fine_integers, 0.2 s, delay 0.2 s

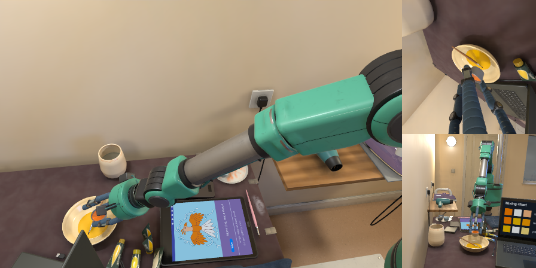R 361 982 97, 23 70 -68, -22 -64 -73, 53. Camera -96 777 880, 68 -15 -72, -16 -99 5
36066,98189,9696,-22932,3742,-1616,5259

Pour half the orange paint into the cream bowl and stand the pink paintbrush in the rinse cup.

35972,98693,8501,-25811,4223,-1122,4590
